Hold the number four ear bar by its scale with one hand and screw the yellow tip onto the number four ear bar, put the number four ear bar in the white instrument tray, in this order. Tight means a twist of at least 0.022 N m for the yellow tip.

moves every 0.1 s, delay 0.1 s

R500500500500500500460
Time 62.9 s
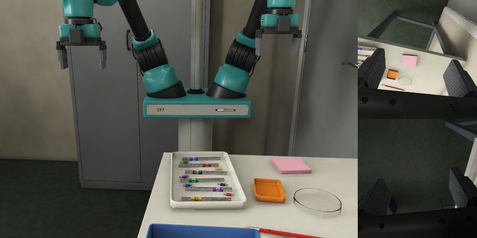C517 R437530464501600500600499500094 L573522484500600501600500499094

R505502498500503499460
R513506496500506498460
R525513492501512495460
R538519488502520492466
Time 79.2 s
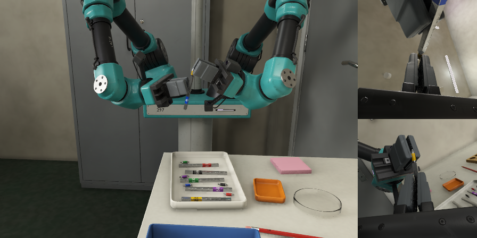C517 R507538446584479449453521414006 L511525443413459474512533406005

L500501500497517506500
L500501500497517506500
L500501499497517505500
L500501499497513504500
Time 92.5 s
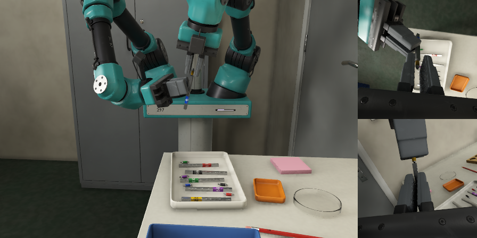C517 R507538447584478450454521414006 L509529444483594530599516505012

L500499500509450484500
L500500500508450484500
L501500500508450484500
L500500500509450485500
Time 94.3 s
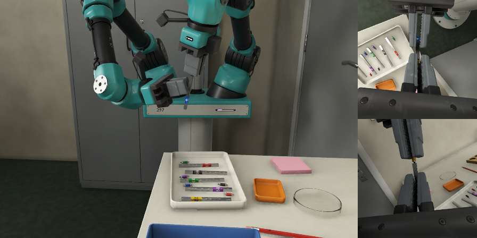C517 R507538447584478450454521414006 L510529444483594530571490569005

L500500500491549515500
L500500500491549515500
L500500500492550516500
L500500500492550516500
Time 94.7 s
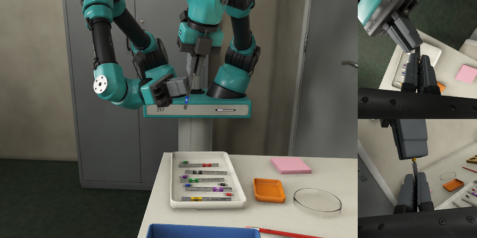C517 R507538447584478450454521414006 L509529444484594530599517502005

L500500500491549515500
R500500500 L500500500491549515500
L500500500491550516500
L500500500492550516500
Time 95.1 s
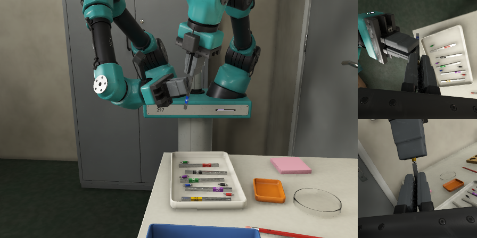C517 R507538447584478450454521414006 L509529444484594530574532440005

L500500500491549515500
L500500500491549515500
L500500500491550516500
L500500500492550516500
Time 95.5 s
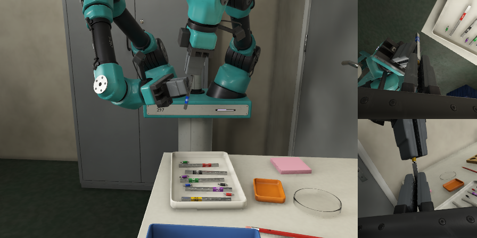C517 R507538447584478450454521414006 L509529444484594530495530405005

L500500500491550516500
L500500500491549515500
L500500500491549515500
L500500500491550516500
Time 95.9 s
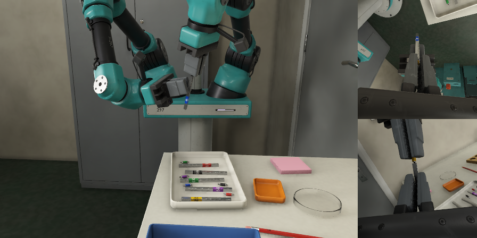C517 R507538447584479450454521414006 L509529444484594530425509434005

L500500500492549516500
L500500500492549516510
L500500500493537512507
L500500500497516505500
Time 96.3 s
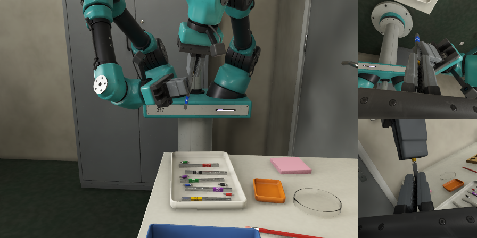C517 R507538447584478450454521414006 L509529444484594531402483500011

hold
hold
L500500500502486496500
L500500500505466489500
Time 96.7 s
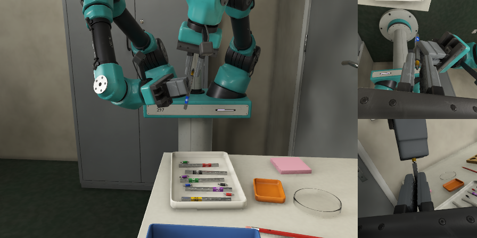C517 R507538447584478450454521414006 L509529444484594531402481506012

L501500500508454485500
L500500500509451485500
L500500500509451485500
L500500500509450484500
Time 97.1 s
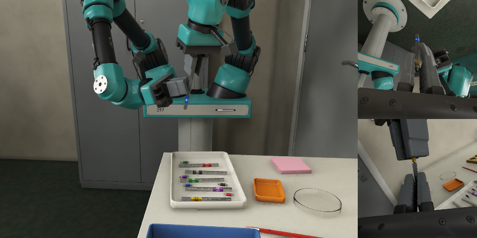C517 R507538447584478450454521414006 L509529444483594531419505442012

L500500500509450484500
L500500500508451484500
L500500500508450484500
L500500500509450484500
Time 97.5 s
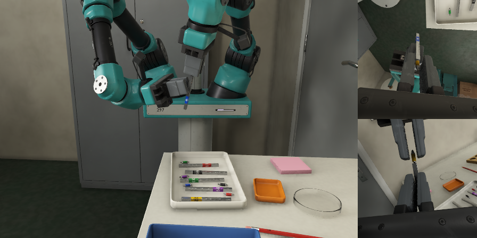C517 R507538447584478450454521414006 L510529444484594530474525407012

L500500500509450484500
L500500500509450484500
L500500500509451485500
L500500500509450485500
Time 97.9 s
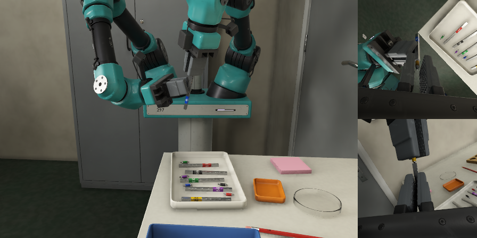C517 R507538447584478450454521414006 L510529444484594531558534426012

L500500500508450484500
L500500500508450484500
L500500500509451485500
L500500500509451485500
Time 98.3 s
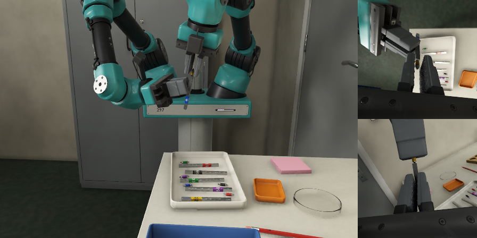C517 R507538447584478450454521414006 L509529444484594530598520491012

L500500500509450484500
L500500500509450484500
L500500500508451484500
L500500500508450484500
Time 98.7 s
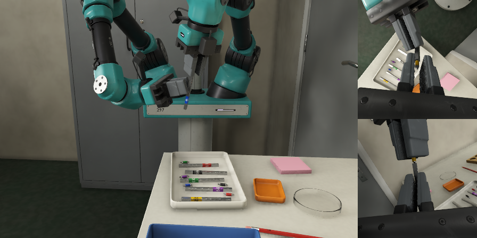C517 R507538447584478450454521414006 L510529444484594531578493562012

L500500500509451485500
L500500500507461488500
L500500500503481494500
hold
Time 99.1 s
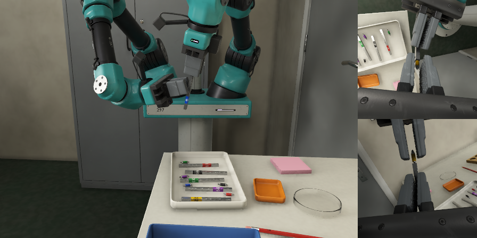C517 R507538447584478450454521414006 L509529444484594531525474593012

hold
L500500500500500500500
hold
hold
L500500500500500500494
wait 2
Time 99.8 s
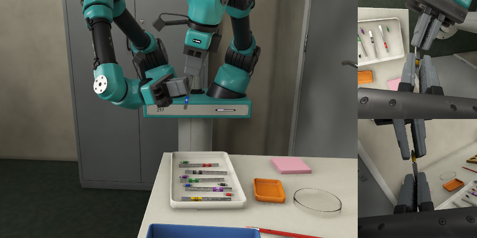C517 R507538447584478450454521414006 L510529444484594530523474594006

hold
L500500500498511504500
L500500500495531510500
L500500500492545514500
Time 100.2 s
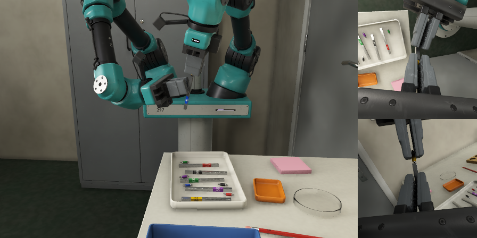C517 R507538447584478450454521414006 L510529444483594531544479587005

L500500500491550515500
L500500500491550516500
L500500500492549516500
L500500500492549515500
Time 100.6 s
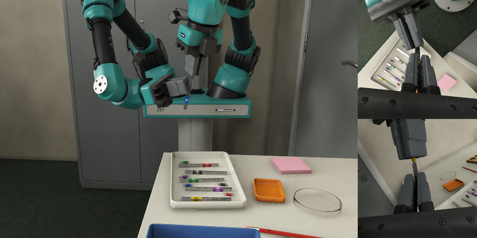C517 R507538447584478450454521414006 L510529444483594530594506533005

L500500500491549515500
L500500500491549516500
L500500500492549516500
L500500500492550515500
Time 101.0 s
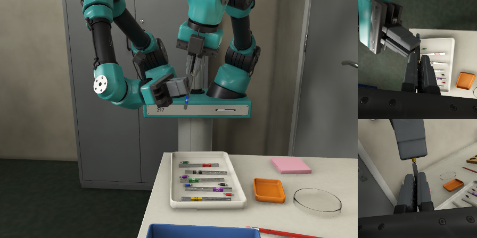C517 R507538447584478450454521414006 L510529444483594531587528460005

L500500500491550516500
L500500500491550516500
L500500500491550516500
L500500500491550516500
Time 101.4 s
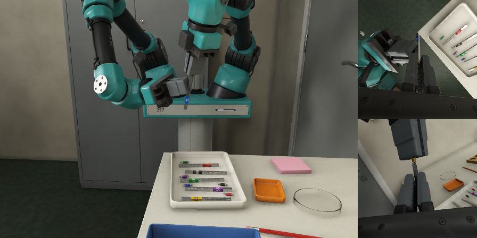C517 R507538447584479450454521414006 L509529444484594531527534410005

L500500500491550516500
L500500500491550515500
L500500500491549515500
L500500500491549516500
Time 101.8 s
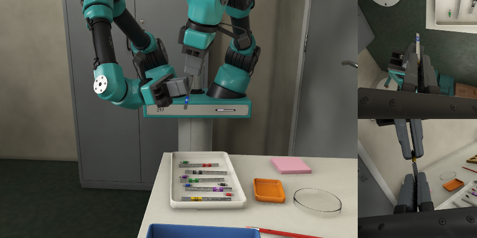C517 R507538447584478450454521414006 L509529444484594530452519415005

L500500500491550516500
L500500500492550515500
L500500500492549515500
L500500500491549516500
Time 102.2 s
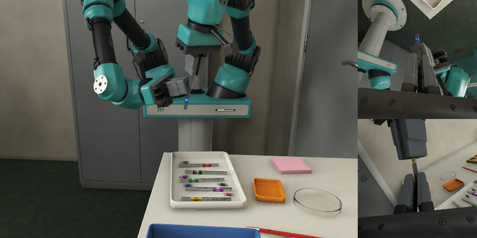C517 R507538447584479450453521414006 L509529444484594531405494471005

L500500500492541513507
L500500500496521507500
hold
hold
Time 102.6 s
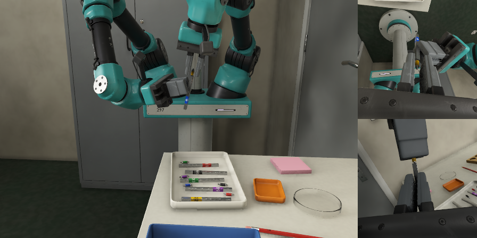C517 R507538447584478450454521414006 L509529444483594530402480508012

L500501500502491497500
L500501500505471491500
L500500500508456486500
L500499500509451484500
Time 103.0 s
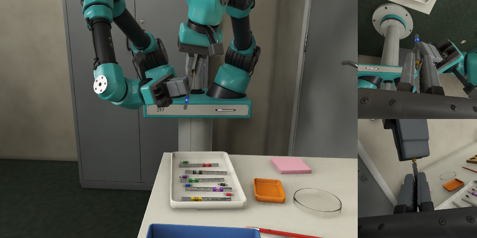C517 R507538447584478450454521414006 L510529444483594530405493470012

L500500500509450484500
L500500500508450484500
L500500500509450484500
L500500500509450484500
